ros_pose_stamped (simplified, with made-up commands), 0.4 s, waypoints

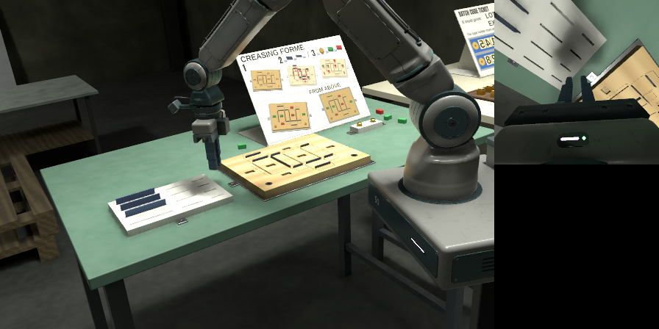R 515 -242 79, 0 0 -100, -41 -91 0, 16. Base. Camera 554 857 517, -10 -92 -38, -98 15 -10
pose: {position: {x: 0.5146, y: -0.2417, z: 0.0787}, orientation: {x: -0.978, y: 0.209, z: 0.001, w: 0.001}}
gripper: {position: 0.0158}
base: {forward: 0.0000, left: 0.0000, turn_left: 0.000}

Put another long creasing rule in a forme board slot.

pose: {position: {x: 0.6223, y: -0.1931, z: 0.0735}, orientation: {x: -1.000, y: -0.011, z: 0.001, w: 0.003}}
